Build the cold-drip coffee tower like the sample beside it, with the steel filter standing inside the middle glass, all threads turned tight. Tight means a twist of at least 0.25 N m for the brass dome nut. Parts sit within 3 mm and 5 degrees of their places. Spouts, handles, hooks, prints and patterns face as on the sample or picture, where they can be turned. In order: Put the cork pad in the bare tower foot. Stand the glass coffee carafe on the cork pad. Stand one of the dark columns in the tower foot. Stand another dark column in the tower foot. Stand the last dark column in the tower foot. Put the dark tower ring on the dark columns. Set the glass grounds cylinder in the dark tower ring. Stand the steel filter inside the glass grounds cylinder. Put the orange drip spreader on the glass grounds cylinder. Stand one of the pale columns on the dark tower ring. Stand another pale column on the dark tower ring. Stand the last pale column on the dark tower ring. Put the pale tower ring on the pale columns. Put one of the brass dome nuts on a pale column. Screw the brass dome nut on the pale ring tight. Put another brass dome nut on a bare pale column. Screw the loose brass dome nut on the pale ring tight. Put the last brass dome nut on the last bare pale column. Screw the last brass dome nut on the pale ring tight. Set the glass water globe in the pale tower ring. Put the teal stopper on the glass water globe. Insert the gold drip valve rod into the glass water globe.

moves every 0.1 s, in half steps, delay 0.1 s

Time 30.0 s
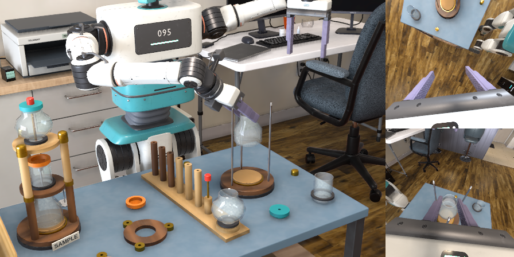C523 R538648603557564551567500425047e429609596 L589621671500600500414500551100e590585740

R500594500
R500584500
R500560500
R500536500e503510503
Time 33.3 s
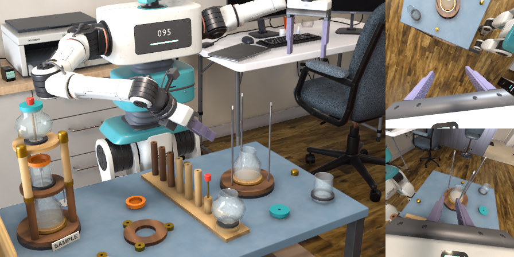C523 R506655593558565549566498425036e403614595 L589621671500600500414500551100e590585740

R404512522503498500500
R414530520
R431544518
R460542511
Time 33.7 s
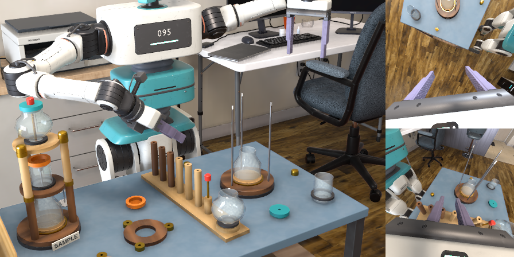C523 R485659598558564550566499425036e382614600 L589621671500600500414500551100e590585740

R484534504501500501500
R497520500
hold
hold
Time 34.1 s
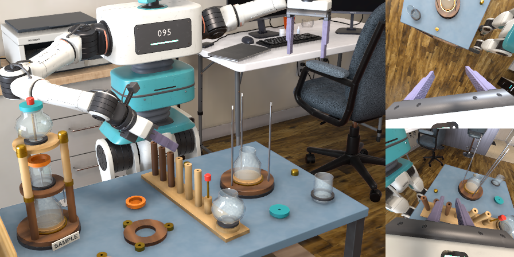C523 R482665599558564550566499425036e378616602 L589621671500600500414500551100e590585740

hold
R500510500
R500524500501498501500
R499536499
R501540499
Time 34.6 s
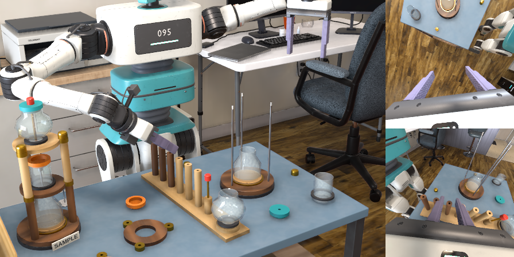C523 R482668599557564551566500425036e379617602 L589621671500600500414500551100e590585740

R500534500
R500522500
hold
R500502500
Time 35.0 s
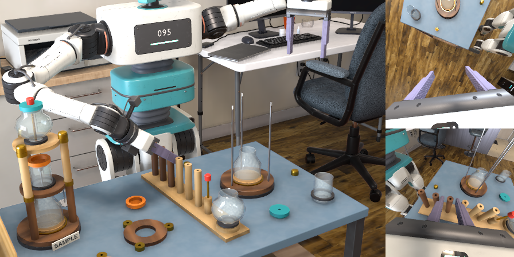C523 R482675599557564551567501425036e380620602 L589621671500600500414500551100e590585740

R500500500499500501474
hold
hold
hold
